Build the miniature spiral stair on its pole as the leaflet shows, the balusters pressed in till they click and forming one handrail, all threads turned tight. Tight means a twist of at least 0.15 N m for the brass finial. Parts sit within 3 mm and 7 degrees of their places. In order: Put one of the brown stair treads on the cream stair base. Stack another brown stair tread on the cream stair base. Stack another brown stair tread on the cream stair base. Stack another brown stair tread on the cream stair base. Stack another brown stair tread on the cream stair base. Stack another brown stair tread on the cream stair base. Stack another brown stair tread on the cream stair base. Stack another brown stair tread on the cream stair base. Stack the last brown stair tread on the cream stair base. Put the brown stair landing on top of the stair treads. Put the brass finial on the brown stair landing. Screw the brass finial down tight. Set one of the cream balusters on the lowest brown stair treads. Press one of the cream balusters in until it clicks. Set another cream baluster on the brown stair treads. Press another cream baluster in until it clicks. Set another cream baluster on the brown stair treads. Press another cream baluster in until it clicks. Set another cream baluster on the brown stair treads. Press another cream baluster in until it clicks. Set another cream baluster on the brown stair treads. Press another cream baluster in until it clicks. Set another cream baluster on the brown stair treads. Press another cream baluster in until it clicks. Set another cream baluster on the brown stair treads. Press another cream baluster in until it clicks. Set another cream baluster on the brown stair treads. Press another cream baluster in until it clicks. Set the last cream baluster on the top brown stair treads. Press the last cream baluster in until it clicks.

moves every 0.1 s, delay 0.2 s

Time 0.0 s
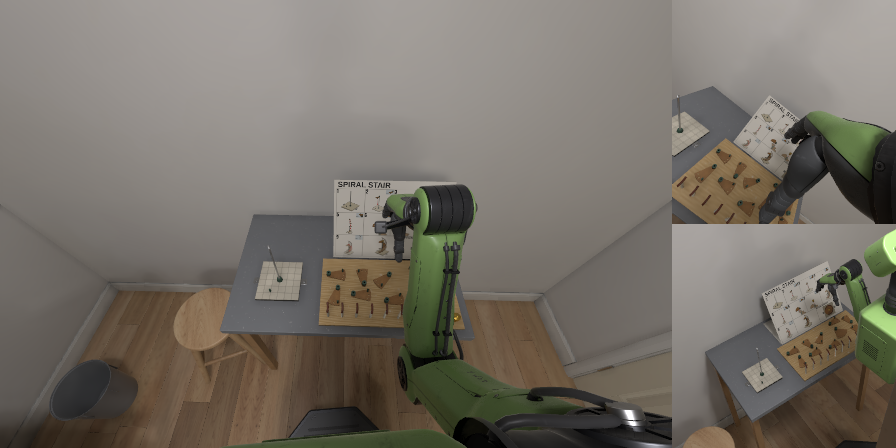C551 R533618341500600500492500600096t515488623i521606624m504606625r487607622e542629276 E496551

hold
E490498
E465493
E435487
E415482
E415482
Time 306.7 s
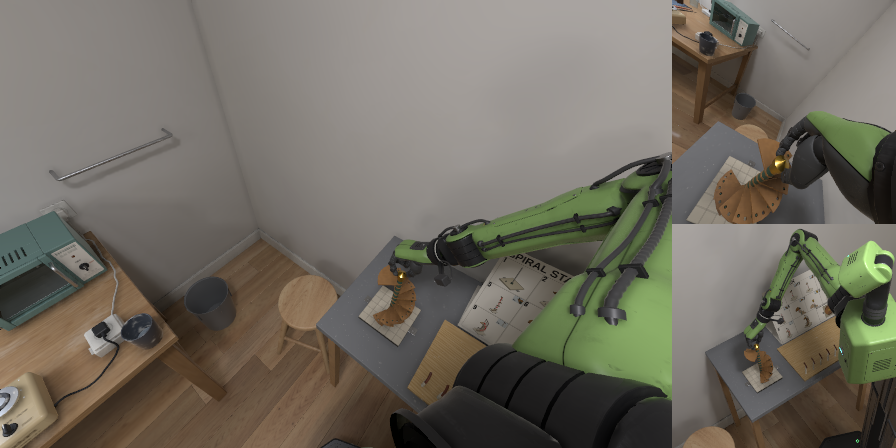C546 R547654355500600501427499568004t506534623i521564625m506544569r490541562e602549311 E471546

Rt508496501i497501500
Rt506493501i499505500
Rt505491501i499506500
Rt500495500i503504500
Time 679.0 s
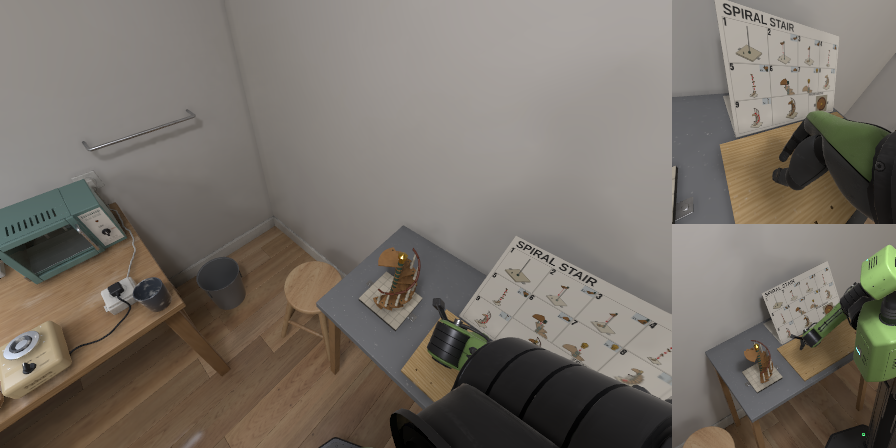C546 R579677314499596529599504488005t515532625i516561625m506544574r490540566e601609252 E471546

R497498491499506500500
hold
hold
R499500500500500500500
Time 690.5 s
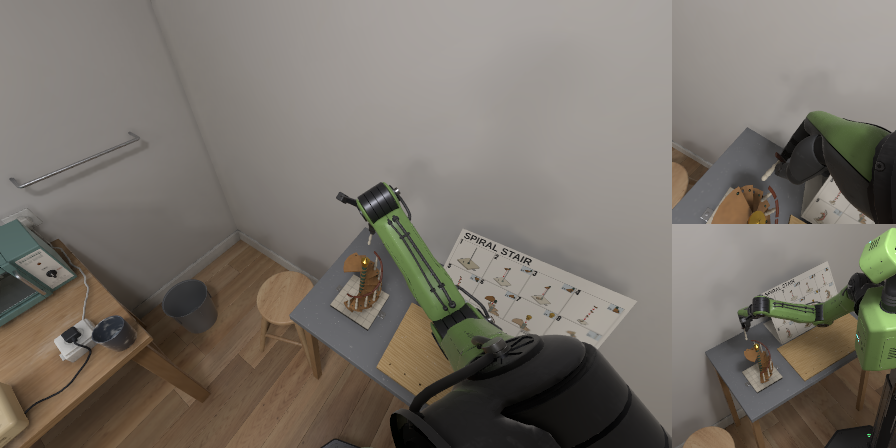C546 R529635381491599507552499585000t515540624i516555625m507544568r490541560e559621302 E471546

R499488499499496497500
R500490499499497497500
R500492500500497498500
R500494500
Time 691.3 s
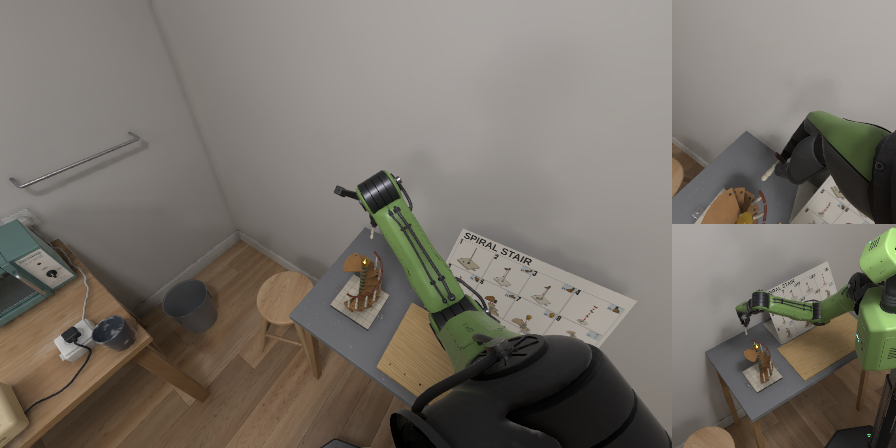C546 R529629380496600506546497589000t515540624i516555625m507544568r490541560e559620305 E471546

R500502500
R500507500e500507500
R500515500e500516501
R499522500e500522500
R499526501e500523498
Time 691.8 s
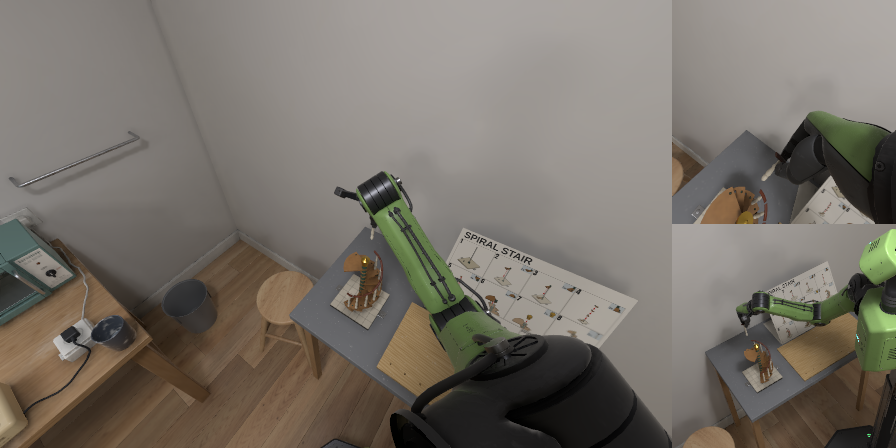C546 R529630380496600506546497589000t515540624i516555625m507544568r490541560e559618305 E471546

R499526500e501523498
R500523499e501523499
R500523499e500523499
R500522500e500522500
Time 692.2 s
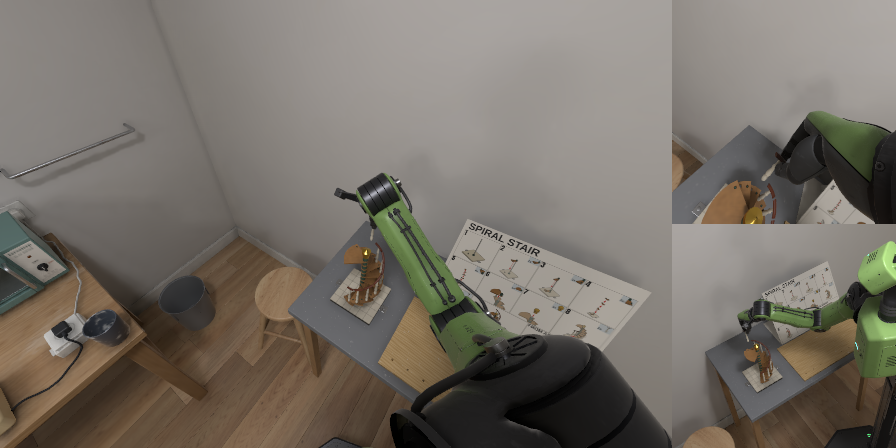C546 R529631380495600506546497589000t515540624i516555625m507544568r490541560e559619304 E471546

R499522501e500522500
R499521500e500522500
R499518500e499521502
R500510500e499514503
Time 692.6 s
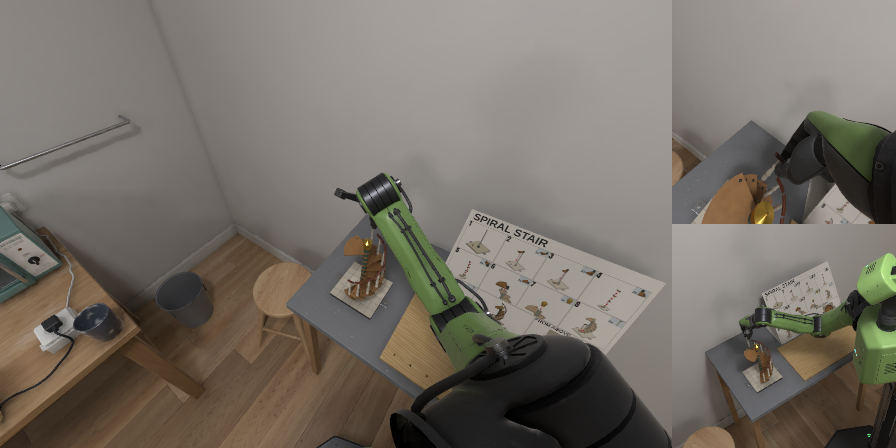C546 R529631380495600506546497589000t515540624i516555625m507544568r490541560e559620304 E471546

hold
hold
hold
hold
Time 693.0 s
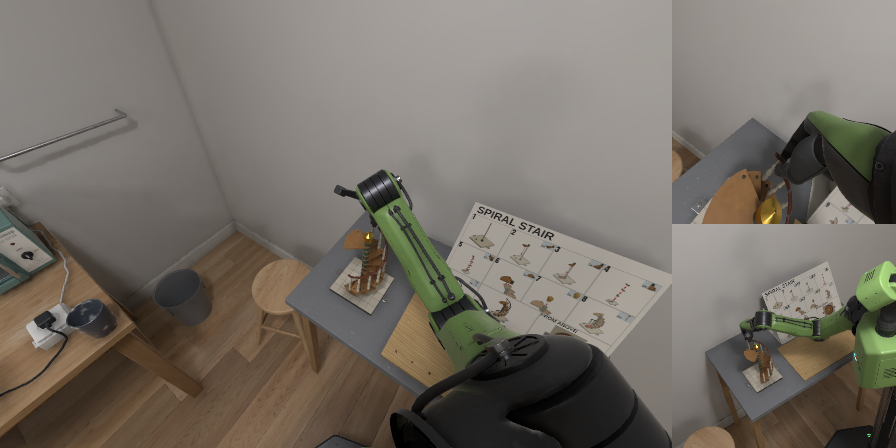C546 R529629380496600506546497589000t515540624i516555625m507544568r490541560e558619305 E471546

hold
R500501500500501501500
R500502500499502501500
R500502500499502501500
R499501500499502501500
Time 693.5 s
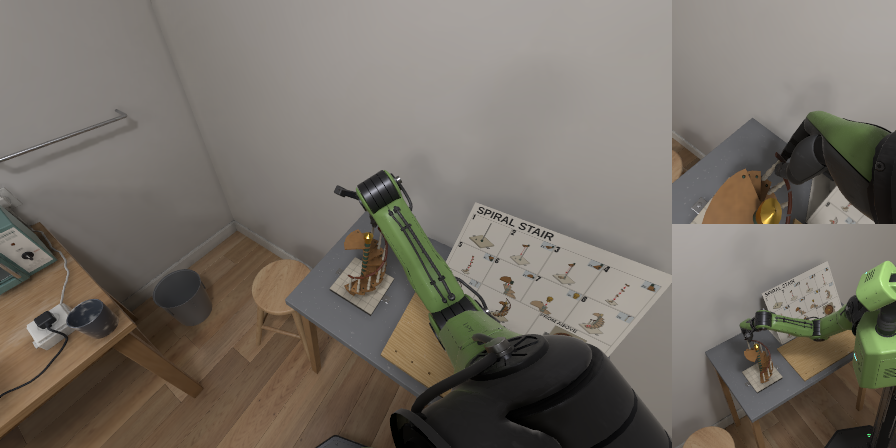C546 R529629380495600506547497588000t515540624i516555625m507544568r490541560e558620305 E471546

hold
hold
hold
R500501500
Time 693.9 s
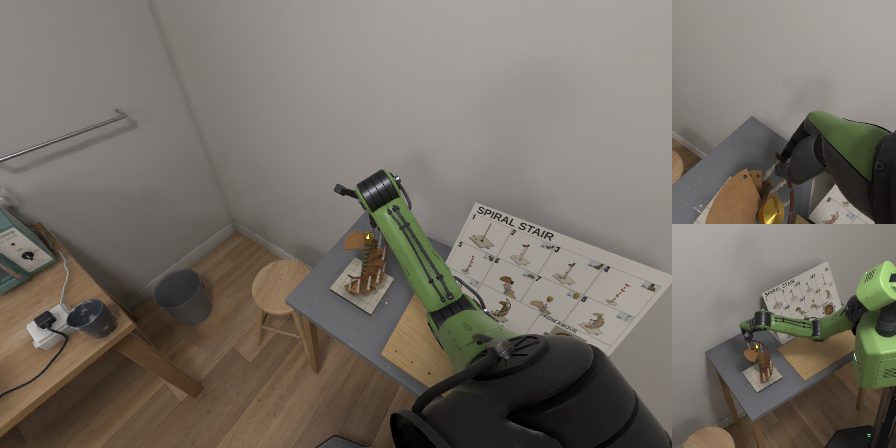C546 R528630380494600504549499587000t515540624i516555625m507544568r490541560e558619305 E471546

R500504500e501504500
R500507500e500507500
hold
hold
hold
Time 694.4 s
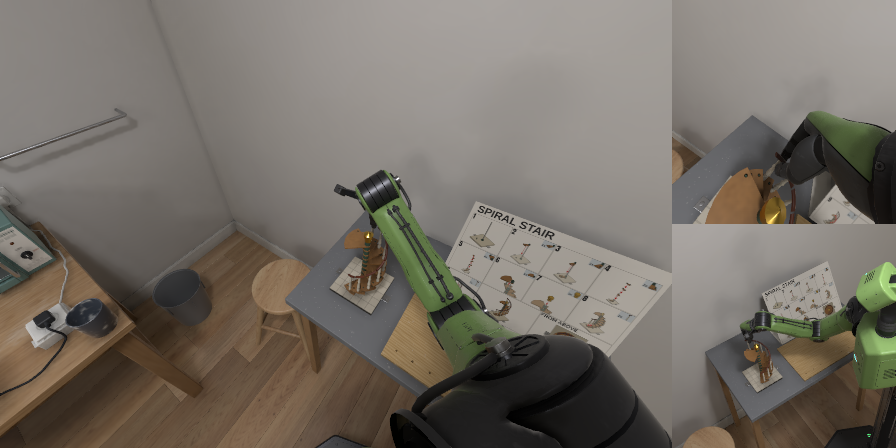C546 R528630380494600504549499587000t515540624i516555625m507544568r490541560e558620305 E471546

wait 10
Rt500501500i500498500
Rt500501500i500499500
Rt500498500i500502500
Rt500497500i500503500
Rt500496500i499505500
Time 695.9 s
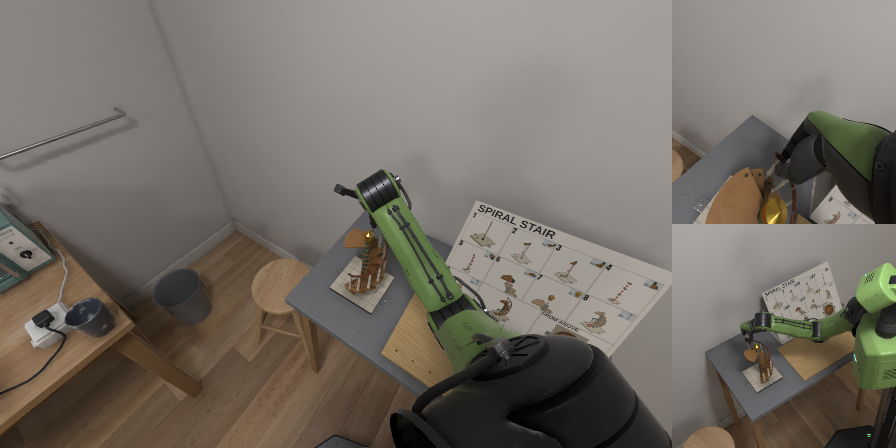C546 R528630380494600504549499587000t515539624i516555625m507544568r490541560e558619305 E471546

Rt500493500i499506500m500500502r500500502
Rt500494500i499505500r500499504
Rt500495500m500500502r500499504
Ri500502500m500500502r500499503
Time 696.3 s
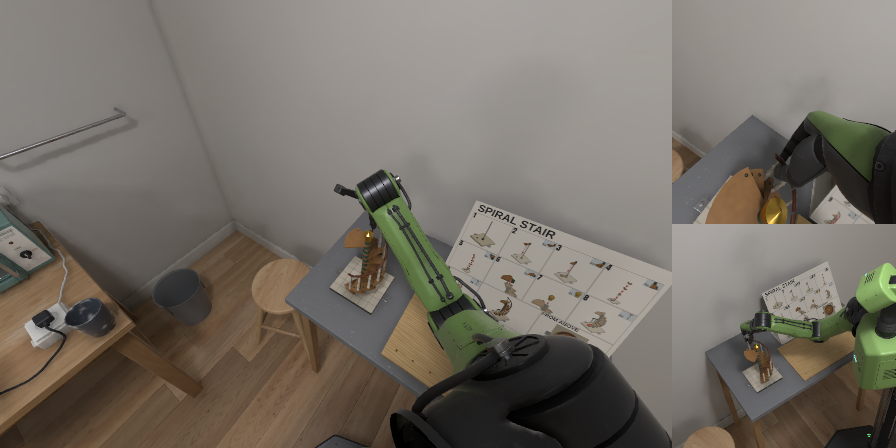C546 R528630380494600504549499587005t515533624i515561625m507544569r490541562e558619305 E471546

Rm500500502r500500502
Ri500501500m500500502
Rm499500502
Rr500500501
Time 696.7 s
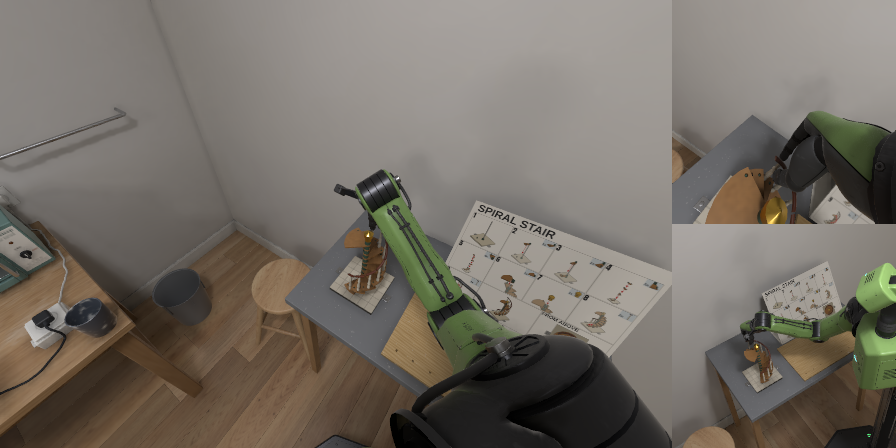C546 R528630380494600504549499587008t515531624i516562625m507544571r490540565e558619305 E471546

Rm500500502
hold
Rm500499501
hold
R500497500
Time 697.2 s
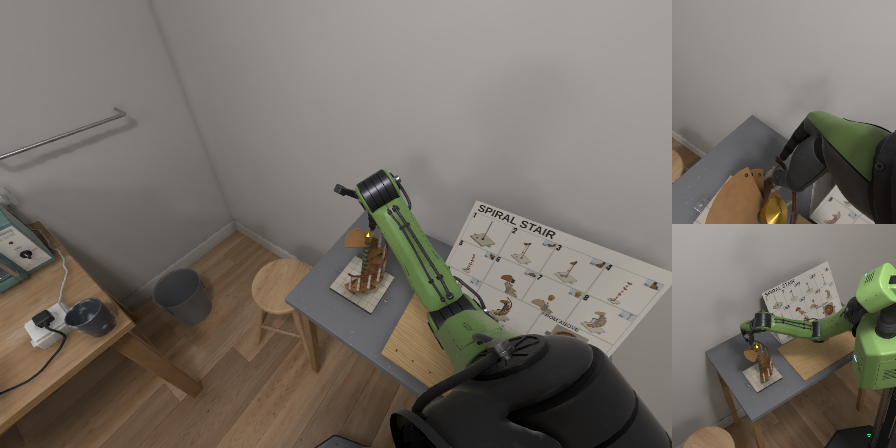C546 R528630380494600504549499587008t515531624i516563625m506544574r490540566e558619305 E471546

R500490500e500491500
R500482500e500482500
R500477499e501478499
R500480499e501479499
R500486500e501485499
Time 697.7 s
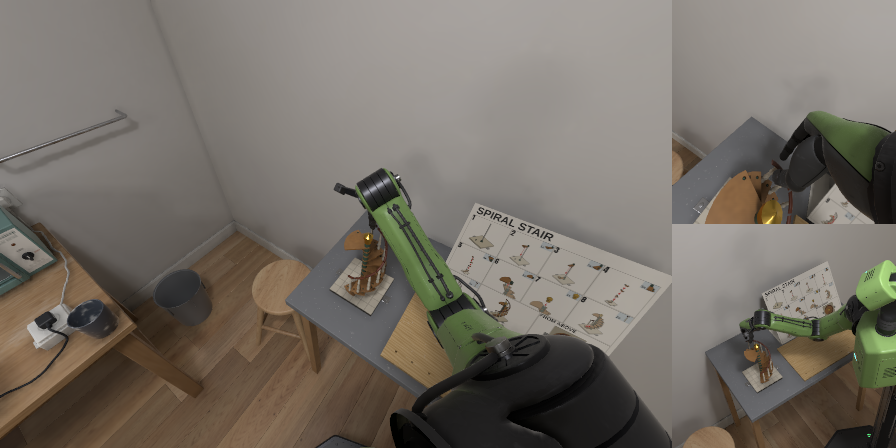C546 R528629380494600504549499587008t515531624i516563625m506543574r490540566e558618305 E471546

R500495500
hold
hold
hold
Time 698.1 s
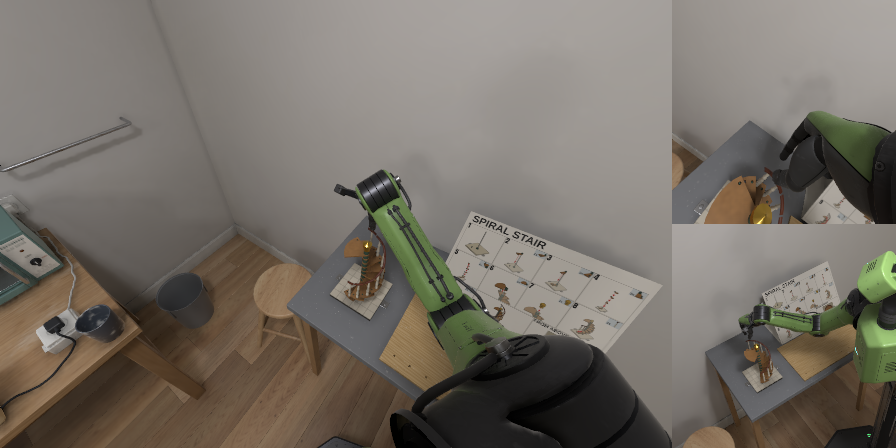C546 R529630380494600504549499587008t515531624i516563625m506543574r490540566e558620305 E471546

hold
B500500493
B500500479
R501500500 B500500461
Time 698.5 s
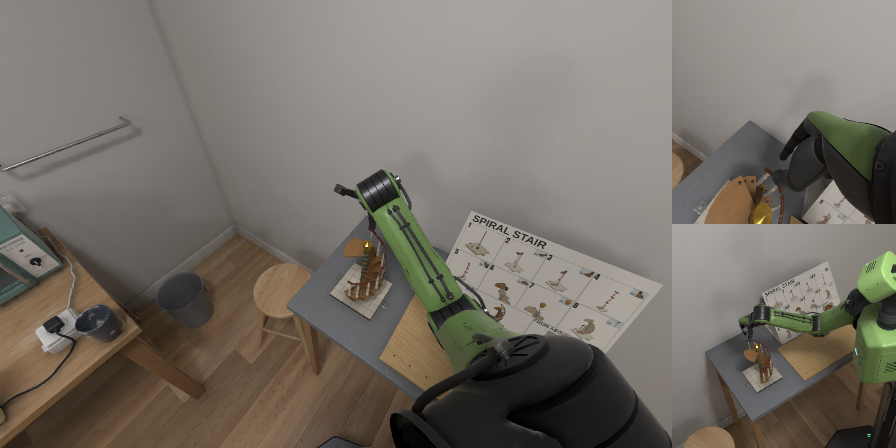C546 R529630380494600504549499587008t515531624i516563625m506543574r490540566e558619305 E471546

B500500446
R502500499 B500500436
B500500431
B500500432
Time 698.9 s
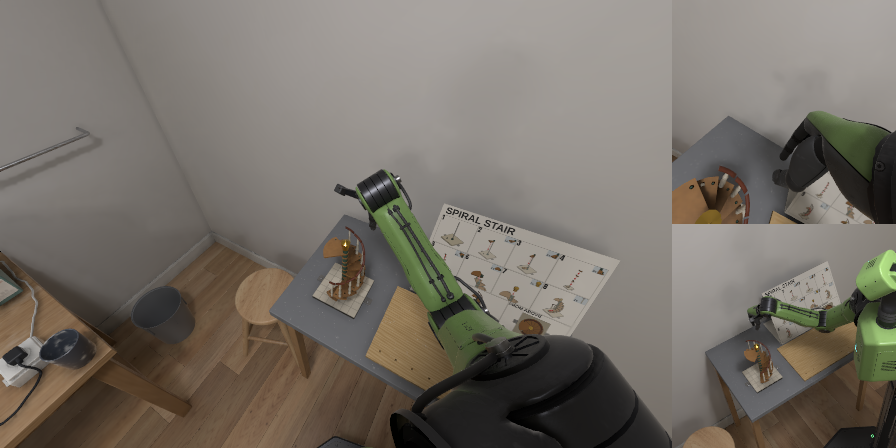C546 R529630380495600504549499587008t515531624i516563625m506543574r490540566e558619305 E471546

B500500440
B500500452
B500500467
B500500485
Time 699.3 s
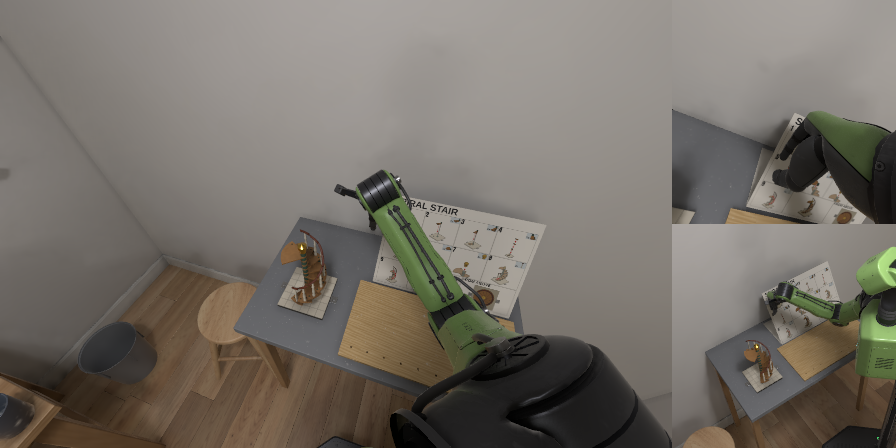C546 R529630380494600504549499587008t515531624i516563625m506543574r490540566e557620306 E471546

R498500501
hold
hold
hold
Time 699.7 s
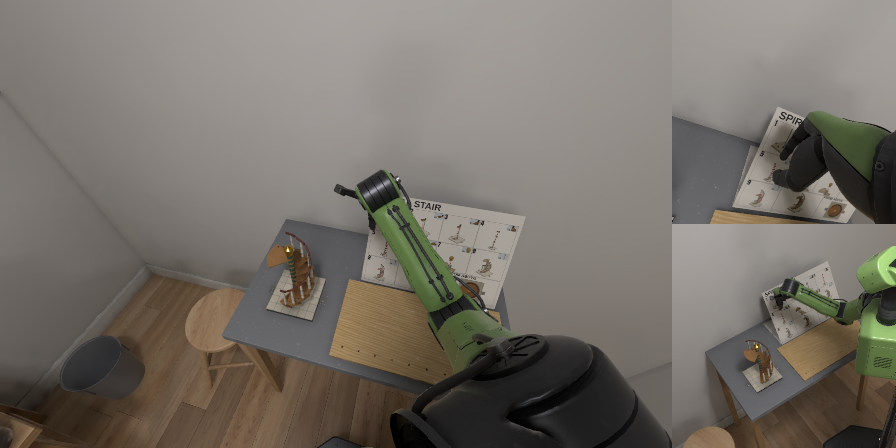C546 R528630380494600504549499587008t515531624i516563625m506543574r490540566e558620305 E471546

R501499499
hold
hold
hold
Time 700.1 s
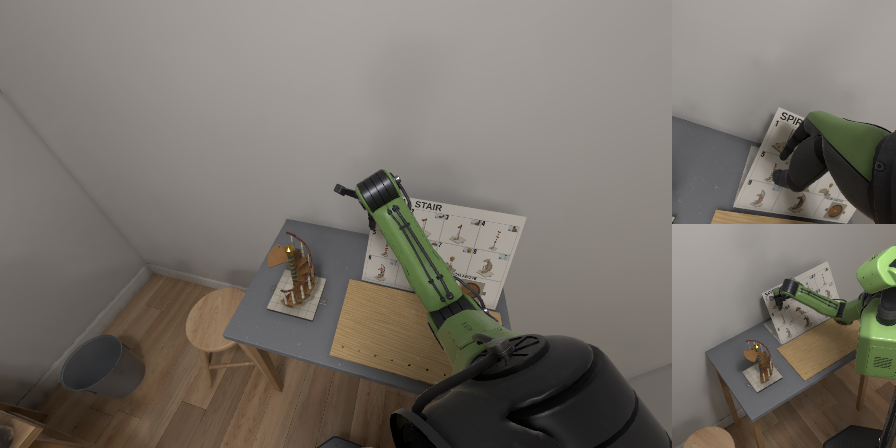C546 R528630380494600504549499587008t515531624i516563625m506543574r490540566e558619305 E471546

R489497500500497501500
R476494499499493503500
R461492499499489504500
R450491498500485505500
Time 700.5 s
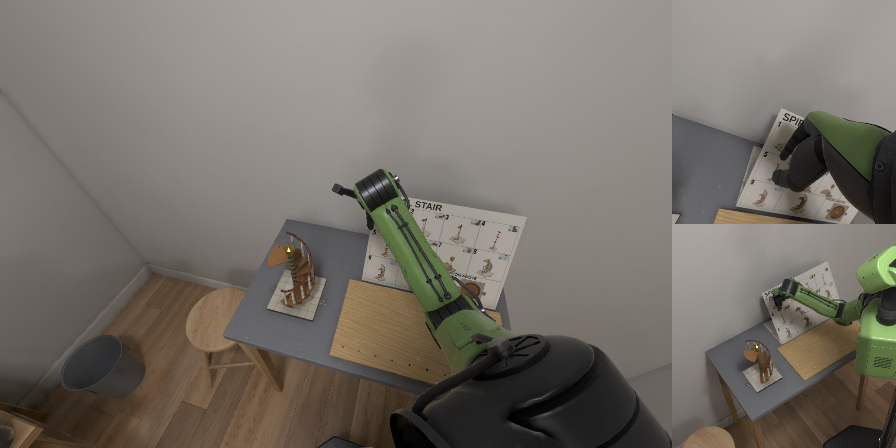C546 R524629380492600504545500589008t515531624i516563625m506543574r490540566e554620306 E471546

R445491497500483506500
R444492496500483506500
R444493496500483506500
R444495495501483506500
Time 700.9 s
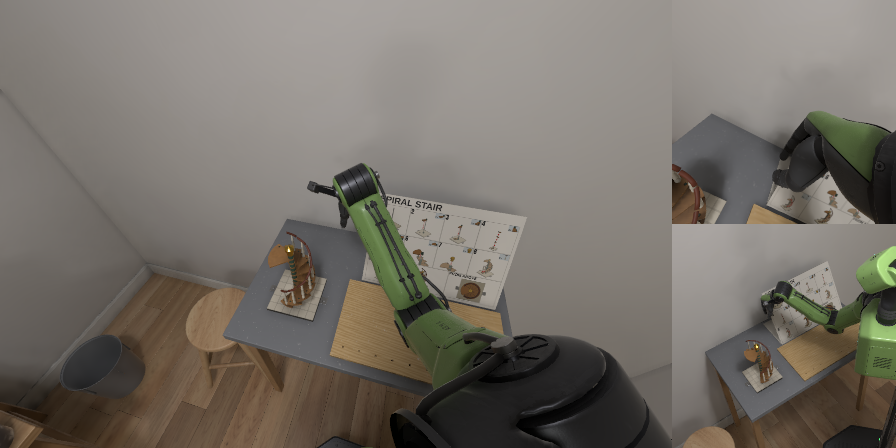C546 R502625379484599500523503597008t515531624i516563625m506543574r490540566e538622306 E471546

R443498493502483506500
R444500491502484506500
R447501491502485505500
R453502491501487505500
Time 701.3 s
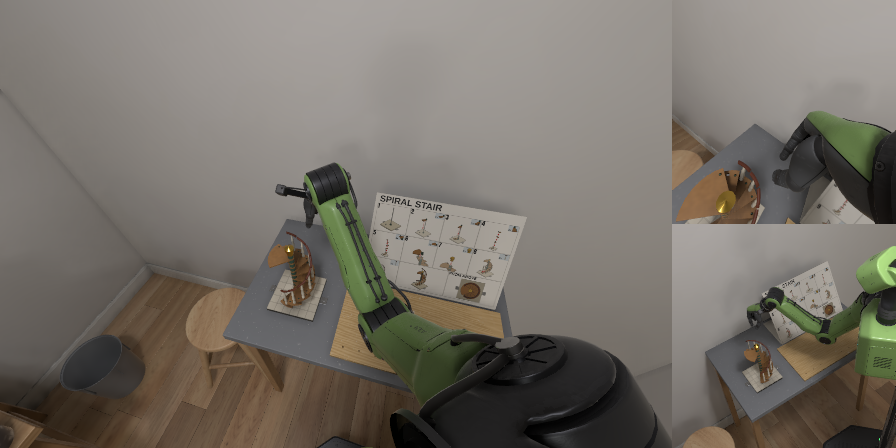C546 R478624376477597497498503600008t515531624i516563625m506543574r490540566e522622303 E471546

R464503492501490504500
R476502494501493503500
R488501496
R496500498
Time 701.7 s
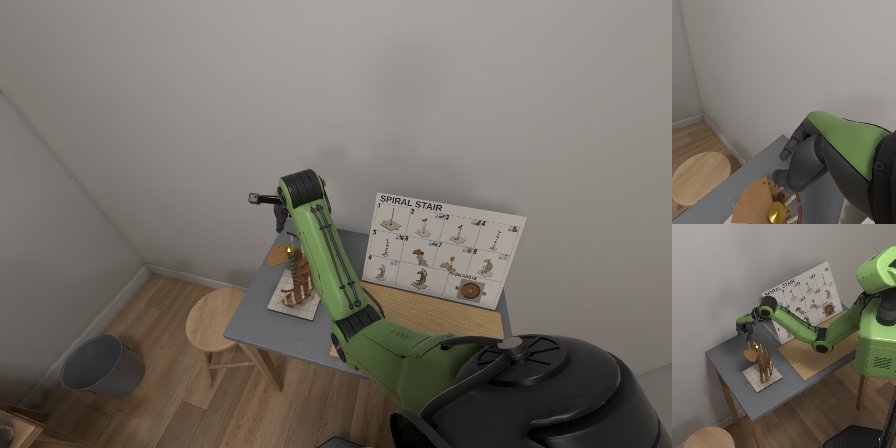C546 R463625373473596495483500599008t515531624i516563625m506543574r490540566e512621300 E471546

hold
hold
R500502500
R500509500e500509500
R500517500e500518500
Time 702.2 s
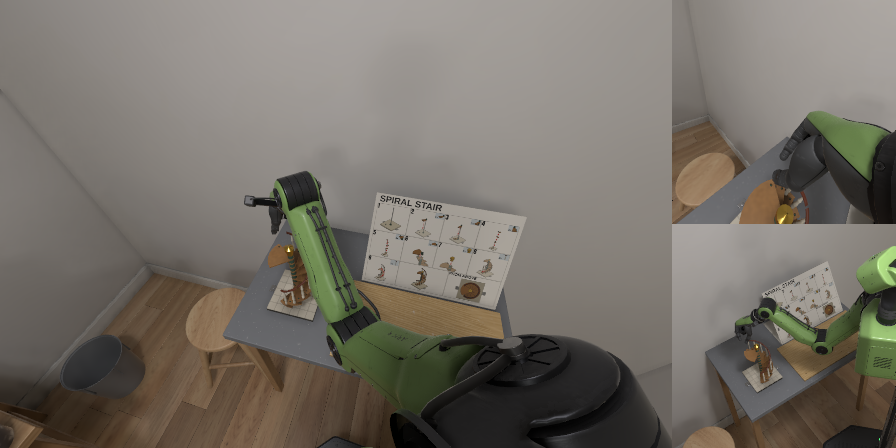C546 R462625372472596495482500598008t515531624i516563625m506543574r490540566e511622299 E471546

R500524500e500523500
R500526501e501523498
R500525500e501522498
R500521499e500521499
